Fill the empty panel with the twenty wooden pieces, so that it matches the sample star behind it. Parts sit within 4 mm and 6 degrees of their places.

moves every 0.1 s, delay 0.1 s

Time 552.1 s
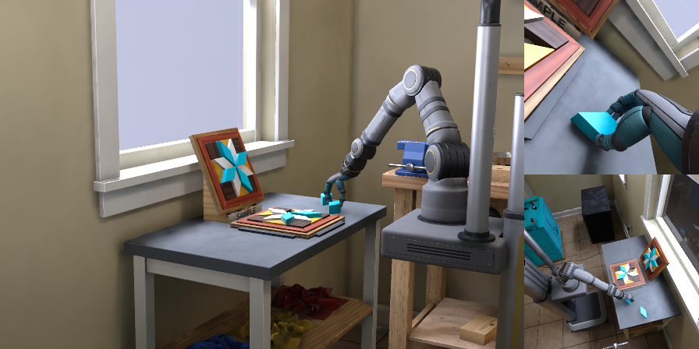C510 R562618824500600501434499575035t512514604i518562605m504562605e616518762

R481472485500495500500t501505500
R467476474500491500500
R456484466500489500500
R453491464500488500500
R451496463500487500500
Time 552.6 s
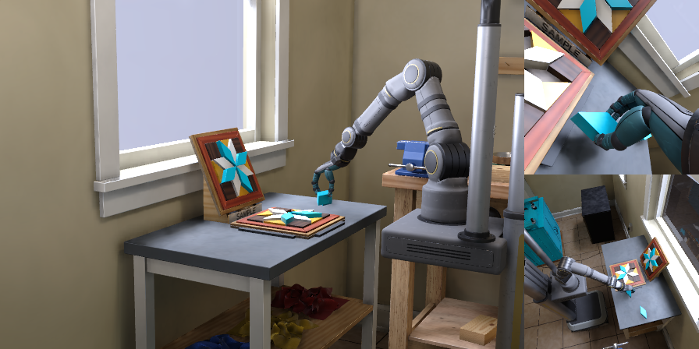C510 R548609813499600501425499566035t513514605i518562605m504562605e612514754

R451497463500487500500
R455498466499488500500
R460497470499490500500
R469499477500492500500
R477499483500494501500
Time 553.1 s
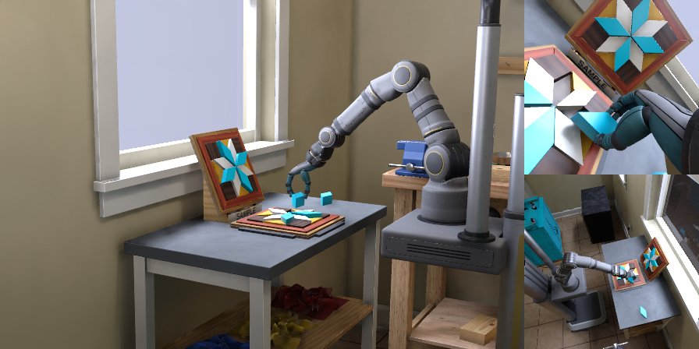C510 R528609798500600500415500552035t513514605i518562605m504562605e604515751

R487499490
hold
hold
hold
hold
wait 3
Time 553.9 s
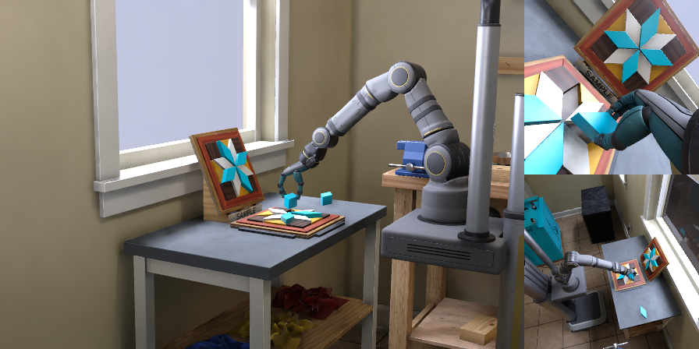C510 R525608795499600500413499550035t513514605i518562605m504562605e603515751

hold
R500502500500498498500
R500504500500497498500
R500508500500497498500
R500511501500499499500
R499510499
R499506497
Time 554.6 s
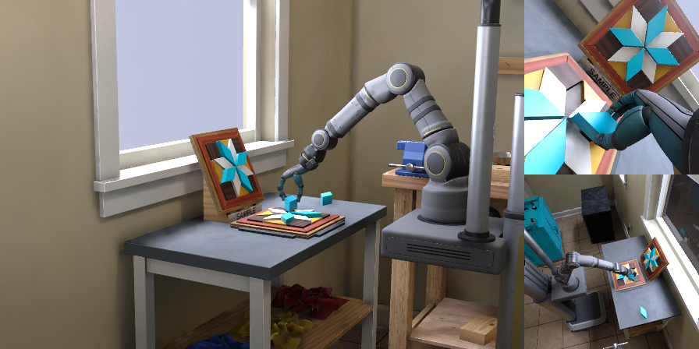C510 R525612795501600500412501547035t513514605i518562605m504562605e601517752

R499504497
R500504498t499505499
R500507499
R500508500
R500509501
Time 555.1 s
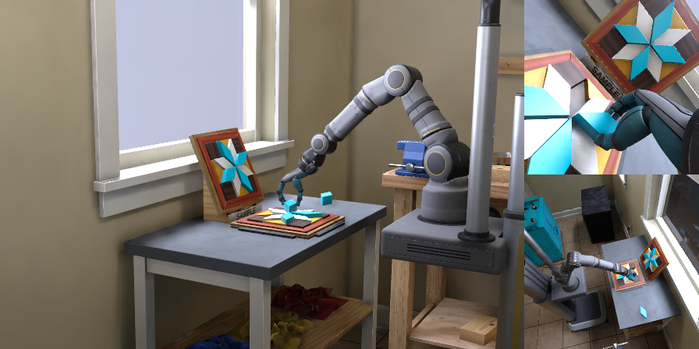C510 R525614794501600500412501547035t512514604i518562605m504562605e600518753

R500508502
hold
hold
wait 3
R501500500t501502500i500499500m500499500
R501501500t500499500i500499500m500499500
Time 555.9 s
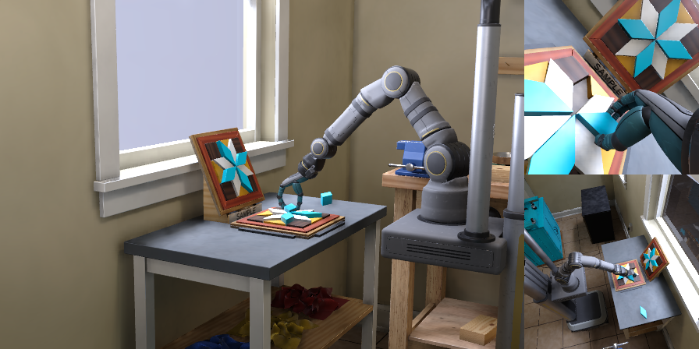C510 R525617794501600500412501547035t512514604i518562605m504562605e599519754

Ri500501500m500501500
Rt500499500i500502500m500502500
Rt500498500i500503500m500503500
R500499502t500497500i500503500m500503500
R505495510500501501500t500496500i500505500m500505500
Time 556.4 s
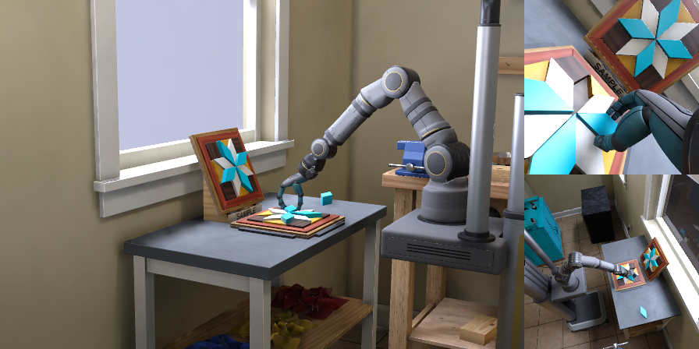C510 R525617795501600500412501547042t512511604i518565605m504566605e599519754

R511490521500502501500
R519490536500503501500m500503500
R524493546500505501500
R527498553500506501500
R528499554500506500500
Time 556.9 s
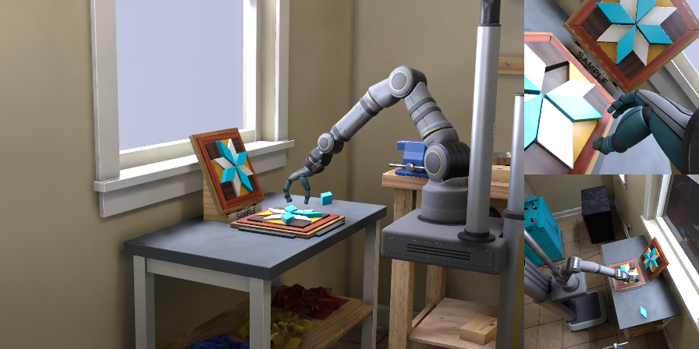C510 R533614811500600500415500552047t512509604i518569605m503569605e607520761

R528500555500505500500t501500500
R528500554500505500500
R528500554500506500500
R529500554500506500500i499501500
R529500554500506500500
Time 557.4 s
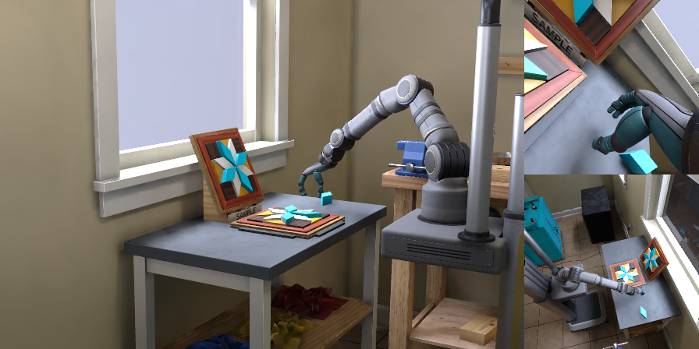C510 R546614836500600500420500559047t513509604i518569605m503569605e613528772

R528500553501506500500
R526500549501505500500
R523500543501505500500
R518500534
R512499525500503500500
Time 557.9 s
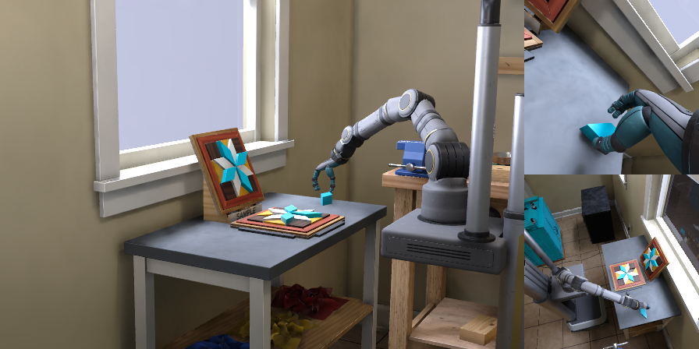C510 R557614857500600500424500566048t513509604i517570605m503569605e616539780

R507499514
hold
hold
R500500500
hold
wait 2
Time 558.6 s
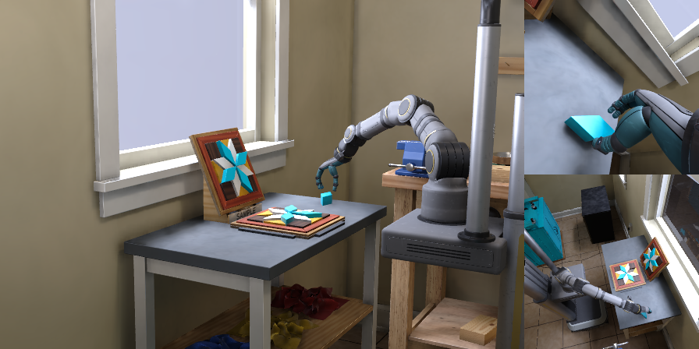C510 R559614861500600500425500567048t513509604i517570605m503569605e616541781

R499506499
R499512499501500500500
R499515499
R500513500
R500508500
hold
